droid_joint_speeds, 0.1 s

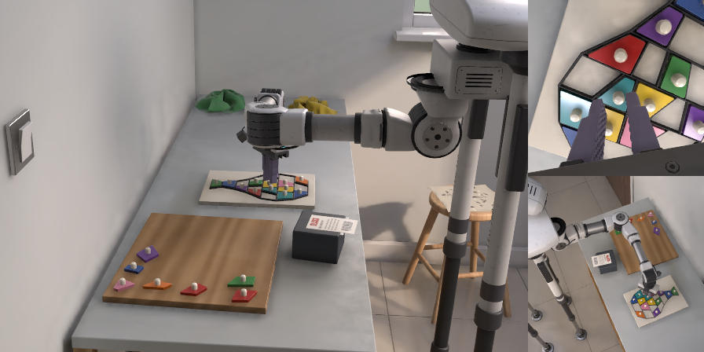R joints 1 88 98 95 92 83 -132, 593 -398 59, 0 0 -100, 58 -81 0, 21. Torso joints 615. Base. Camera 579 1520 851, 2 -92 -38, -100 -2 2

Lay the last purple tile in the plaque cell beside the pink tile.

[-0.40, 0.09, -0.05, 0.19, -0.06, 0.03, 0.21, 0.76, 0.000, 0.000, 0.000, 0.00]
